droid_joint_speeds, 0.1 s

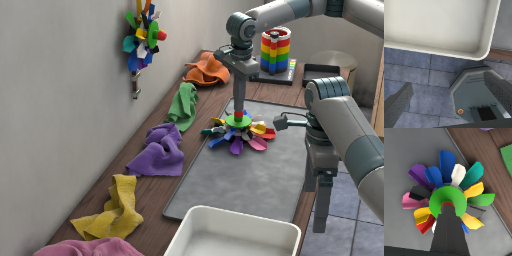R joints 103 56 -106 93 -83 84 4, 625 -411 112, 0 0 -100, 52 -86 0, 0. L joints 100 49 -80 121 -75 101 -105, 493 231 226, 0 0 -100, 0 -100 0, 128. Torso joints 620. Camera 721 1312 1048, 2 -86 -51, -100 -3 0

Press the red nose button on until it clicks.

[0.00, 0.00, 0.00, 0.00, 0.00, 0.00, 0.00, 0.71, 0.00, 0.00, 0.00, 0.00, 0.00, 0.00, 0.00, 0.00, 0.000]
